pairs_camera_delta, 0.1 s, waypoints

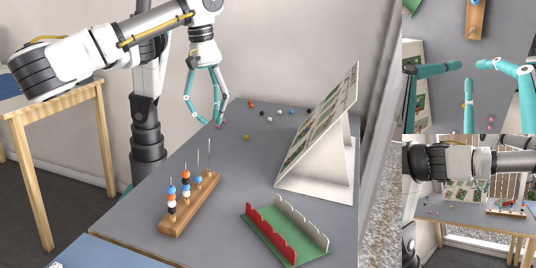R 31 -40 831, 15 89 42, -64 -24 73, 27, tips 0 -20 199, 17 10 199, -18 10 199. Base. Camera 1283, 0 -91 -43

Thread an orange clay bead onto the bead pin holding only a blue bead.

position x=+41 y=-33 z=+111 rotation rx=+0.5 ry=+0.8 rz=+0.7 grip=-1 thumb thumb_x=+0 thumb_y=+1 thumb_z=+0 index index_x=+0 index_y=+0 index_z=+0 middle middle_x=+1 middle_y=-1 middle_z=+0 | base forward=+0 left=+0 turn_left=+0.0
